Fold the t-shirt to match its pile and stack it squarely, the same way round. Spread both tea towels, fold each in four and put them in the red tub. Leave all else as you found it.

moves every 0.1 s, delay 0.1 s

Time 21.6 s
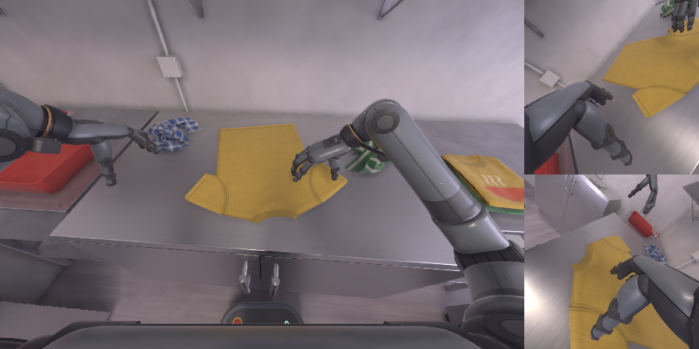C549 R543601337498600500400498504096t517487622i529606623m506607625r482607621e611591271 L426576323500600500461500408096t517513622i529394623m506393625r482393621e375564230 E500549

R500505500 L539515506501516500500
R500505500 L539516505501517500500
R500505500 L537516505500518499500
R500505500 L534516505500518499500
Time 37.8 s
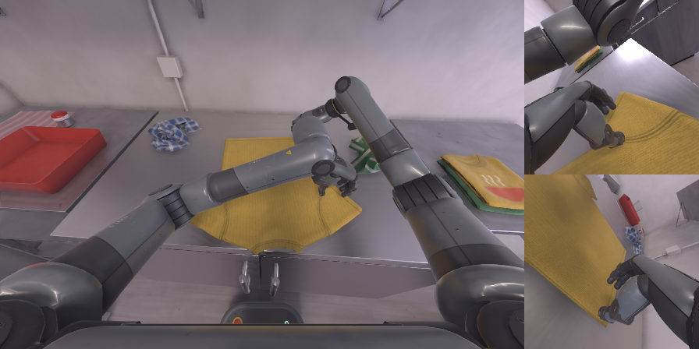C549 R545608397493595532400494495047t517515623i526578624m506578624r485579621e586579301 L558608325501600500400501495046t517484624i526422625m506421624r485421621e451588302 E500549

R499507513 L517507499500500499500e507485507
R498507512 L514507499e508491504
R498506511 L512507499
R499505510 L511507499
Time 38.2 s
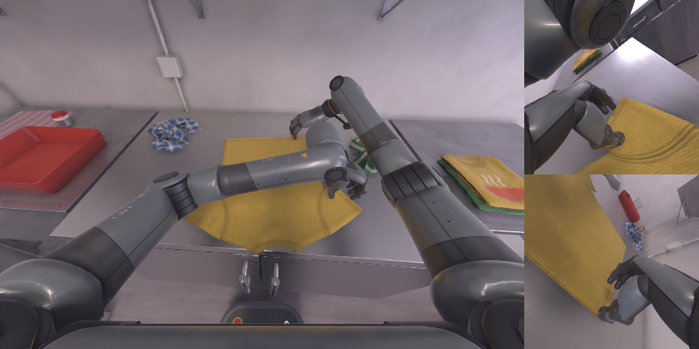C549 R544612403493595532400494495047t517515623i526579625m506578624r485578621e580574305 L565611325502600500400502495046t517484624i526422625m506421624r485421621e455582305 E500549

R499505509 L510506499
R500503505 L507503499
R499501501
R500500500
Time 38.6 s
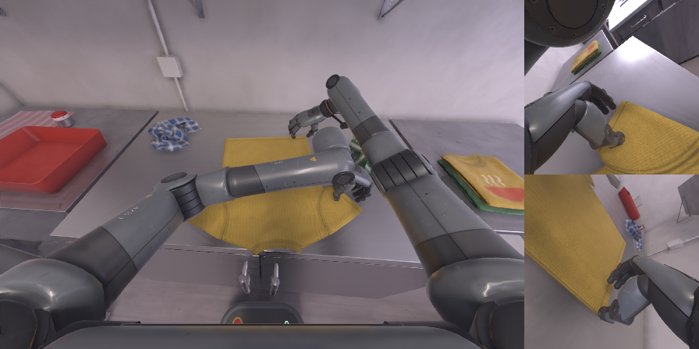C549 R544614407493595532400494495047t517515623i526579625m506578624r485578621e574570308 L570613324502600500400502495046t517484624i526422625m506421624r485421621e458582305 E500549

hold
hold
R498502500 L499502497
R496504499 L498504494
R495505499 L498505492
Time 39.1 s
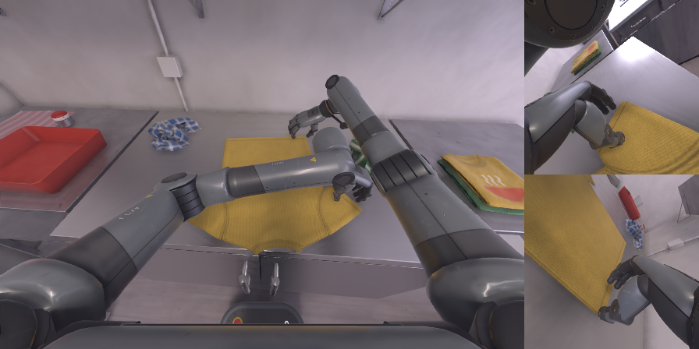C549 R544614407493595532400494495047t517515623i526579625m506578624r485578621e574570308 L570614324502600500400502495046t517484624i526422625m506421624r485421621e458583304 E500549

R495505499 L498506493
R497506499 L498507495
R498506499 L499507498
R499505500 L500505499
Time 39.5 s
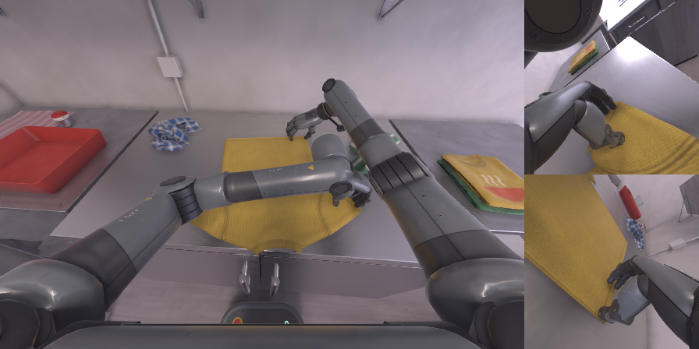C549 R542617406493595532400494495047t517515623i526579625m506578624r485578621e574571308 L569616321502600500400502495046t517484624i526422625m506421624r485421621e457585304 E500549

R500504500 L500504500
R500504500
L500504500
hold
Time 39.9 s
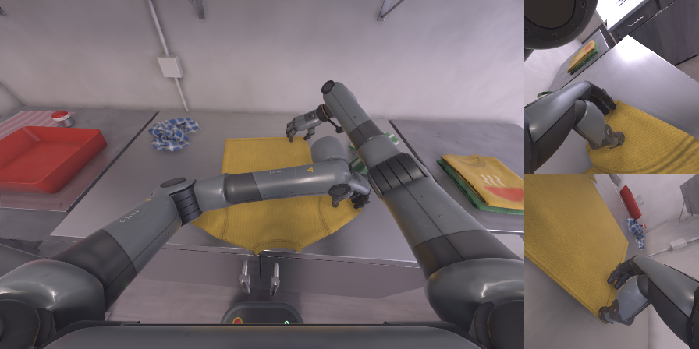C549 R542618407493594532400494495047t516514623i526578624m506578624r485578621e573572309 L569617321502600500400502495046t516485624i526422625m506421624r485421621e457585304 E500549

Lt501501500
Rt501502500i500499500m500499500r500498500 Lt501500500i500502500m500501500r500502500
Rt500505500i500496500m500495500r500495500 L499503501t501496500i500505500m500505500r500505500
R500503500 L498502501
R499503500i500495500m500495500r500495500 L497502501t500496500i500505500m500505500r500505500
R499503500t501504500i500496500m500495500r500495500 Lt500496500i500505500m500505500r500505500
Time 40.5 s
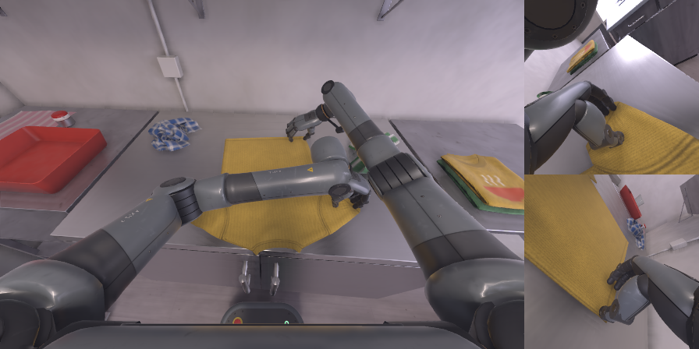C549 R542618407493594532400494495044t516516623i526577624m506576624r485575621e573572308 L569617321502600500400502495043t516484623i526425625m506424624r485424621e457585304 E500549

R499503500t501504500i500496500m500495500r500495500 L498502500t500496500i500505500r500505500
R499503501i500496500m500495500r500495500 L498502500t500496500i500505500m500504500r500505500
R499503501t500504500i500496500m500495500r500495500 L498502501t501496500i500505500m500504500r500505500
R499503500i500496500m500495500r500495500 L498502501t501496500i500505500m500504500r500505500
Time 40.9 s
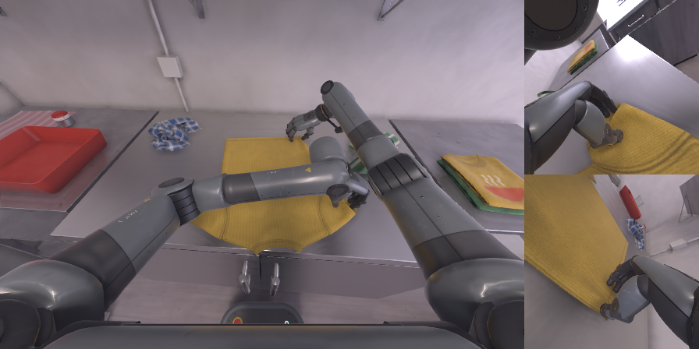C549 R541617407493594532400494495033t517521623i526572624m506569624r485569621e573572308 L568617321502600500400502495032t516479623i525431625m506430624r485431621e456585304 E500549

R499503500t500504500i500496500m500495500r500495500 L498502501t500496500i500505500m500504500r500505500
Rt500504500i500496500m500495500r500495500 L498502500t500496500i499505500m500504500r500505500
R500503501t500504500i500496500m500495500r500495500 L498502500t500496500i499505500m500504500r500505500
R499503501t500504500i500496500m500495500r500495500 L498502500t500495500i499506500m500504500r500505500
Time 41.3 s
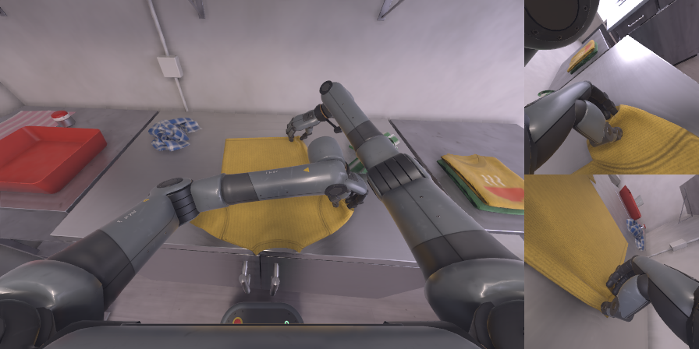C549 R540617406493594532400494495026t516524623i526569625m506563624r486564621e573572308 L567617321502600500400502495024t517476623i525437625m506434624r486436621e455586304 E500549

Rt500504500i500496500m500495500r500495500 L498502501t500495500i499506500m500504500r500505500
R500504500t500504500i500496500m500495500r500495500 L498502501t500495500i499506500m500504500r500505500
R500504500t500504500i500496500m500495500r500494500 L498502501t500495500i499506499m500504500r500505500
R500504500t500504500i500496500m500495500r500494500 L498502500t500495500i499507499m500504500r500505500
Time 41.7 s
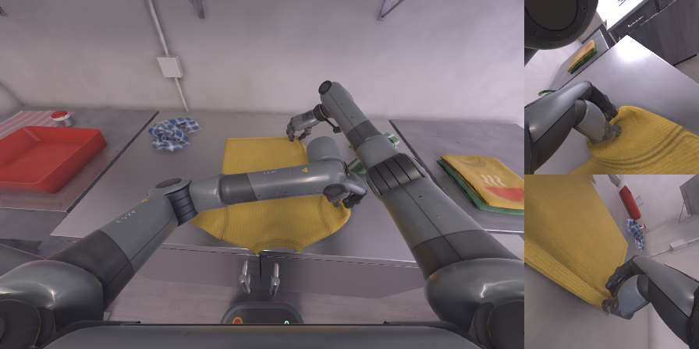C549 R539617407493594532400494495015t516529623i525564624m506557625r487557621e573572308 L566617321502600500400502495012t516470623i524444625m506440624r487443621e454586304 E500549

Rt500505500i500496500m500494500r501494500 L498502500t501495500m500504500r500505500
Rt501505500i500495500m500494500r500494500 L499502501t501495500i500505499m500504500r500506500
Rt501505500i500495500m500494499 Lt501495500m500504500r500505500
R502504501t500506500i500495500 Lt501494500m500505500
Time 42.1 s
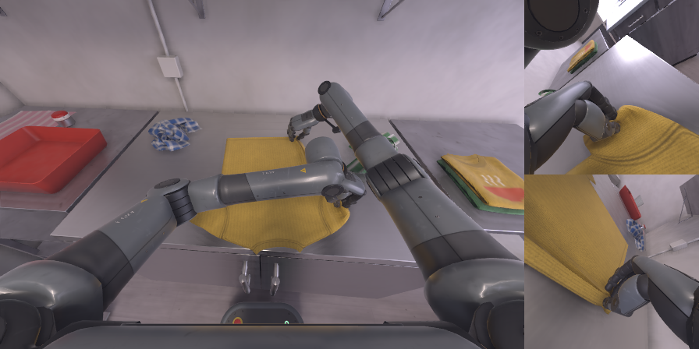C549 R539617407493594532400494495006t516533624i525560625m506551625r487550621e573572308 L566617321502600500400502495002t516466624i524449625m506445624r487449621e453586304 E500549

Rt500506500i499495500 Lt500498499m500505500
Rt500507500i499494500 Lm500505500
Ri499493499 Lt501492498i500503499m500501499
Rt501503499i499492499 Lt503479493i499509496m500503497
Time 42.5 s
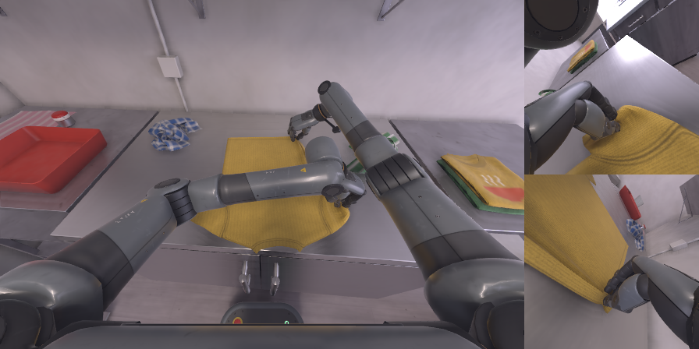C549 R539617407493594532400494495000t516536625i524556625m506549625r487547621e572572309 L566617321502600500400502495000t516466624i524449625m506449625r487452621e454586304 E500549

Rt502515495i499491497m500495498 Lt504467486i499516492m500506495
Rt503528489i499484493m500492496 Lt506462482i498520490m500509495
Rt506540481i498480490m500489494 Lt506464482
Rt506541480i498480490
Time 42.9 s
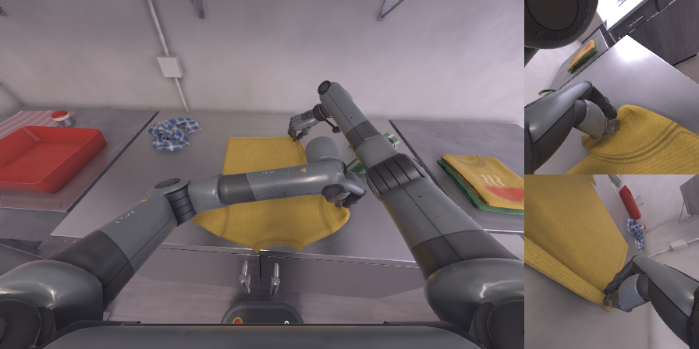C549 R539617407493594532400494495000t516536625i524551625m506548625r487547621e572572309 L566617321502600500400502495000t516463624i524449625m506448624r487452621e454586304 E500549

Ri498479489
Ri498477489
hold
R501504500 L498500501500500499500m500510495
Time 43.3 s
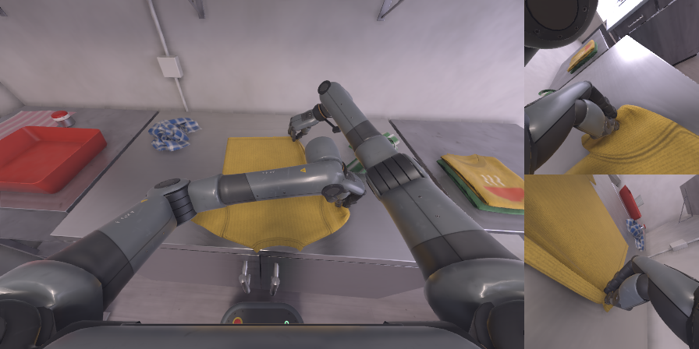C549 R539617407493594532400494495000t515540624i524553626m506548625r487547621e572572309 L565617321502600500400502495000t516462624i524448625m506448624r487452621e453586304 E500549

R501502500 L496497500500500498500
R501501500 L493494500500500497500
R500499500 L491491500500500496500
R499497500 L489489500500500495500
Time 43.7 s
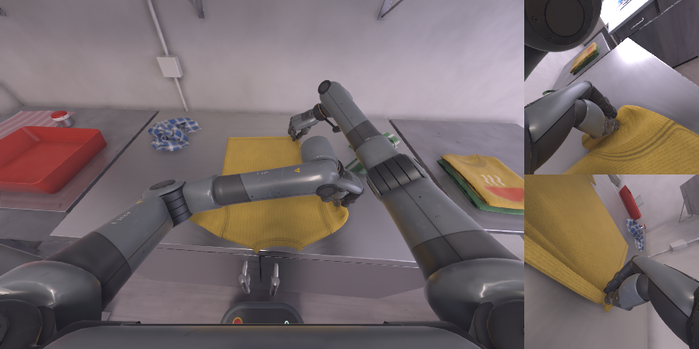C549 R539617406493594532400494495000t515540624i524553626m506548625r487547621e573572308 L563615321506600501400506495000t516462624i524448625m506448624r487452621e451587303 E500549

R499496500 L488488499500501495500
R498496500500500499500 L485486499500500495500
R497495500500500497500 L483484499500500494500
R496495500500500496500 L480483499500500494500
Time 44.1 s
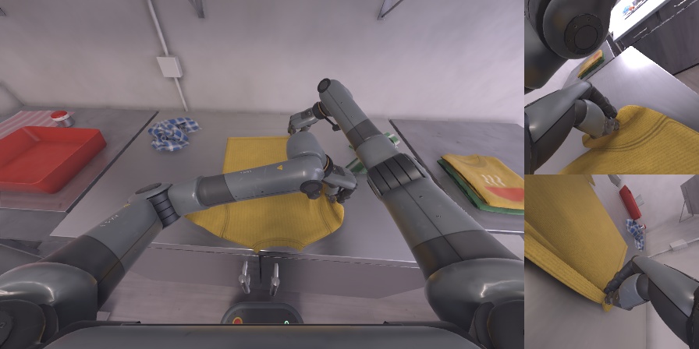C549 R538615406494595532400496495000t515540624i524553626m506547625r487547621e573572308 L558610320514599501401514495000t516462624i524448625m506448624r487452621e443588302 E500549

R495495500500500496500 L478483499500500494500
R495496500500500496500 L477484498500500494500
R496496500501500495500 L478486498500500494500
R496497500501500495500 L478487499500500494500
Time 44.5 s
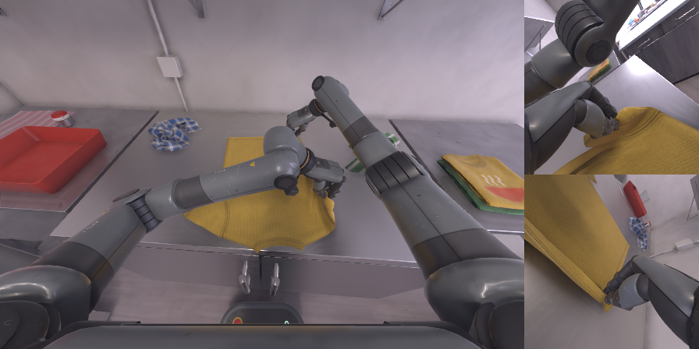C549 R536614406500595532400502495000t515540624i524553626m506547625r487547621e572571309 L548602320523597501403523495000t516462623i524448625m506448624r487452621e432590299 E500549

R496498500500500495500 L479489499500500494500
R495498500500500495500 L480491499500500495500
R495498499500500495500 L481492499500501495500
R495499499500500496500 L483494499500501496500
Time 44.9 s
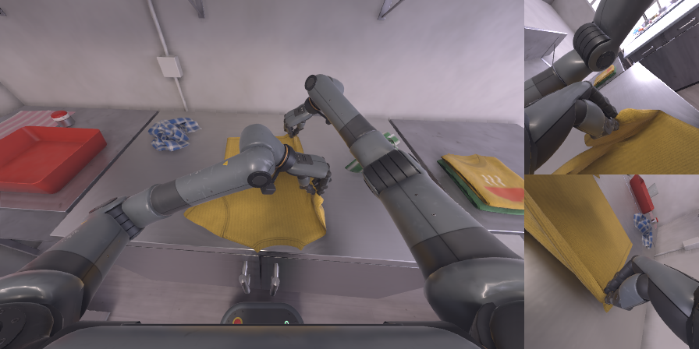C549 R535612406508594532401510495000t515540624i524553626m506547625r487547621e571570309 L540597320532595502405532495000t516462623i524448625m506448624r487452621e422592294 E500549

R497499500500500496500 L486495499500500497500
R498499500 L492497499500500498500
hold
hold
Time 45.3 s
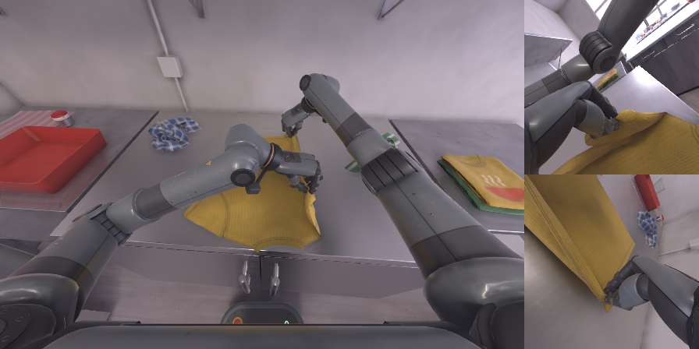C549 R534612406512594532401514495000t515540624i524553626m506547625r487547621e569570309 L535596319536593502407536496000t516462623i524448625m506448624r487452621e417593291 E500549

hold
hold
hold
hold
hold
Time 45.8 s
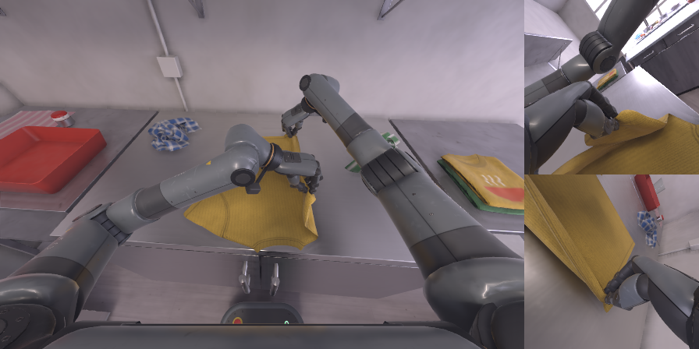C549 R533612406512594532401514495000t515540624i524553626m506547625r487547621e569570309 L535596319536593502407536496000t516462623i524448625m506448624r487452621e416593291 E500549

hold
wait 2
R499500500501500498500 L494500499500500498500
R497500500501500496500 L489501499500500496500
R496500499500500494500 L485501499500500495500
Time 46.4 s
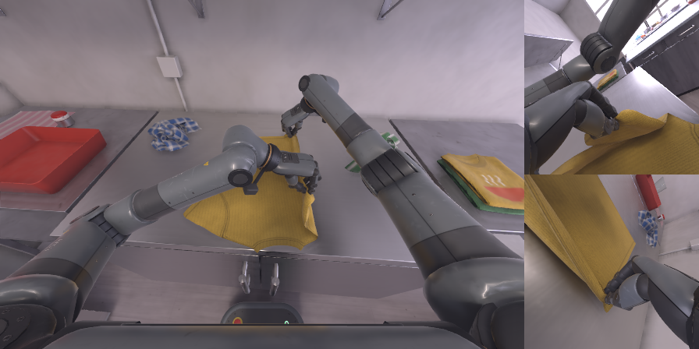C549 R533612406514593533401516495000t515540624i524553626m506547625r487547621e569570309 L533596319538593502407538496000t516462623i524448625m506448624r487452621e415593290 E500549

R495499499500500494500 L483502499501500495500
R496500500500500493500 L482503499501500494500
R496501500500500492500 L481504499500500494500
R495501500501500491500m500490494 L480506499500500493500
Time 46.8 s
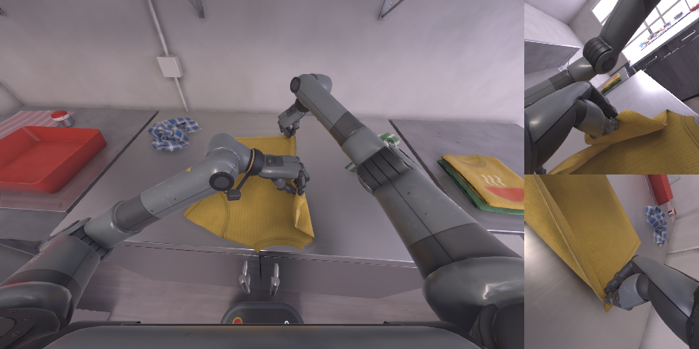C549 R532612406523592533404526495000t515540624i524553626m506547625r487547621e567569310 L526597319546589503411546496000t516462623i524448625m506448625r487452621e408595282 E500549

R494500500501500491500 L479508499500500493500
R495500500501500491500 L478511498500500493500
R495501500500500491500 L478514498500500492500
R495502499500500491500 L480516499500500492500
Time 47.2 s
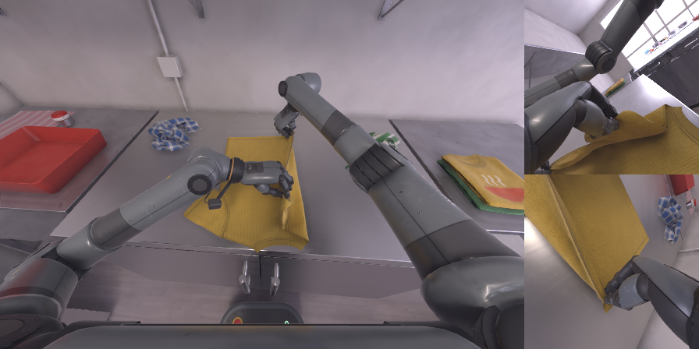C549 R530613406535587534408539495000t515540624i524553626m506547624r487547621e563568311 L517600318555583503417555496000t516462623i524448625m506448625r487452621e400598271 E500549

R496502499501500491500 L482517499500500493500
R496502500501500491500 L485517499500500494500
R496502500500500492500 L489515499500500495500
R497503500500500493500 L491514499500500496500
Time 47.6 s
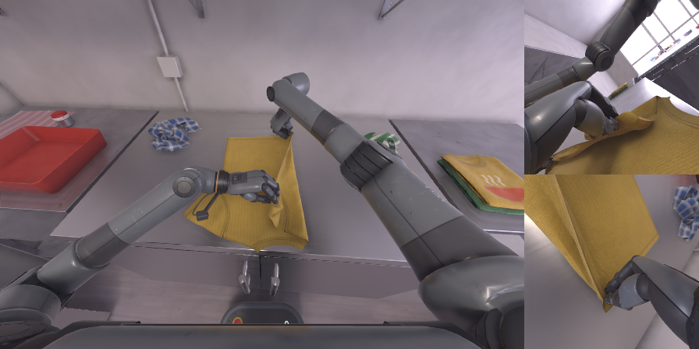C549 R528613406547582534414551496000t515540624i524553626m506547624r487547621e558566311 L510607318564577503424564496000t516462623i524448625m506448625r487452621e397601260 E500549

R497502500501500493500 L492513499500500496500
R497502500501500494500 L493512499500500496500
R499501500500500495500 L495510499500500497500
L498505499
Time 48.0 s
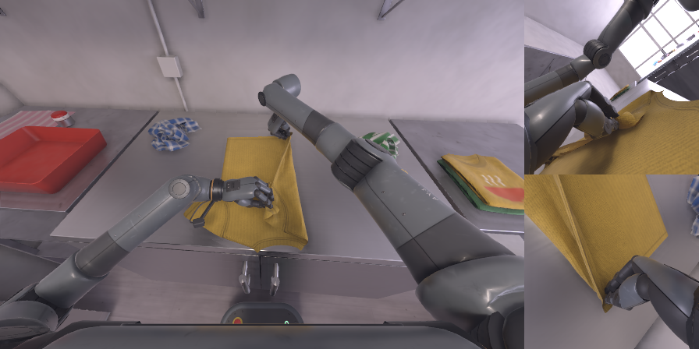C549 R528614406554577535419559496000t515541624i524553626m506547624r487547621e553565311 L507612318569572504428569496000t516462623i524448625m506448625r487452621e397604253 E500549

hold
hold
hold
hold
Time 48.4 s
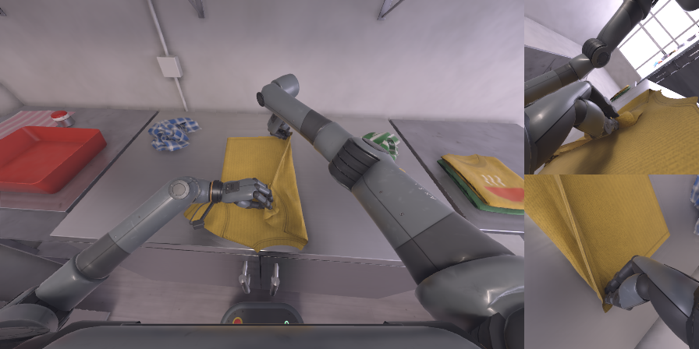C549 R527614406555576534420560496000t515541624i524553626m506547624r487547621e551564311 L507613318570572504428570496000t516462623i524448625m506448625r487452621e398605252 E500549

hold
R499500500 L503500500
R499501500 L506500500
L507500500
R500500500t507536481i498477489 L505500500t506466483
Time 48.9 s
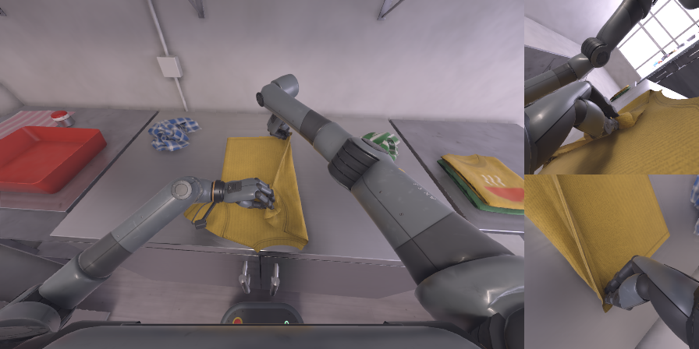C549 R527614406555576534420560496000t515541624i524553626m506547624r487547621e551564311 L509613318569572503428570496000t516462623i524448625m506448625r487452621e398605253 E500549

Rt505527487i499484492m500495496r500503500 Lt504474489i499515493m500506496r500498500
R500499500t503509496i500496497m500505499r499508500 Lt502490497i500503498m500499499r499492500
Rt502496499i501508500m500510500r499509500 Lt501502500i501495499m500494500r499490500
Rt502493500i500505499m500511501r499508500 Lt501505500i501493499m500494500
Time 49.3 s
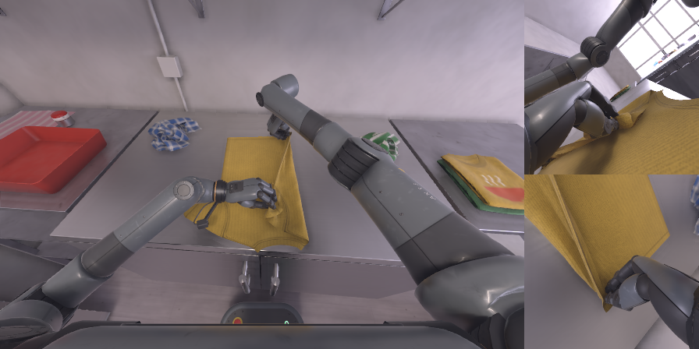C549 R527614406555576535420560496000t515541623i524555625m506550624r487552621e551564311 L510613318569572503428570496000t516461623i524446625m506446625r487448621e399605253 E500549

Rt502492501i500504499m500508501r499506500 Lm500495500r500495500
Ri500501499m500503500 Lm500498500
Rt500499500 Li500499500
Rt500498500i500502500m500503500r500503500 Lt500503500i500497500m500497500r500496500
R499500500t500497500i500503501r500504500 L500499500
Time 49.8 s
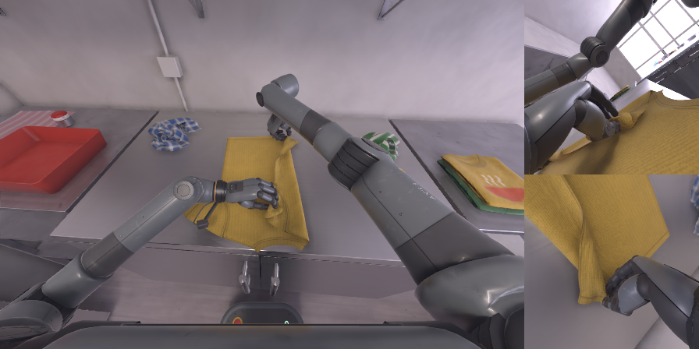C549 R527614406555576535420560496009t517534624i525560624m506559624r486559621e551564311 L510613318569572503428570496009t516466623i525440624m506440625r486441621e399605253 E500549

R499499500 Lt500503500m500497500r500496500
R499498500t500494500i500505500m500505500r500505500 L499498500t500505500i500495500m500495500r500495500
R498498499t500498500i500502500m500502500r500502500 L498498500t501504500i500497500m500497500r500497500
R498499499t500494500i501506500m500507500r499506500 L498498500t501507500i501493500m500493500r499493500
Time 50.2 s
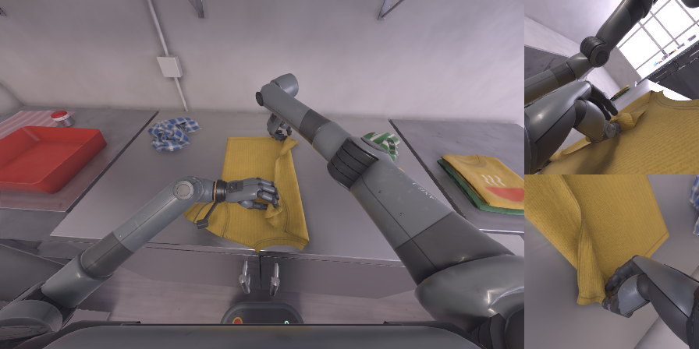C549 R527614406555576535420560496016t517530624i525563625m506563625r486564621e550564311 L509613318569572504428570496016t516469623i525437624m506436625r486436621e398605253 E500549

R498499500t500498500i500502500m500502500r500502500 L498498499t500503500i500498500m500497500r500497500
R496498500500500503500t500493500i501507500m500507500r499507500 L497497499500500502500t500506500i501494500m500494500r499494500
R495497499500500505500t500498500i500501500m500501500r500501500 L495497500500500504500t500503500i500498500m500498500r500498500
R494497499500500506500t500494500i501506500m500506500r499506500 L494496500500500505500t500506500i501494500m500495500r500495500
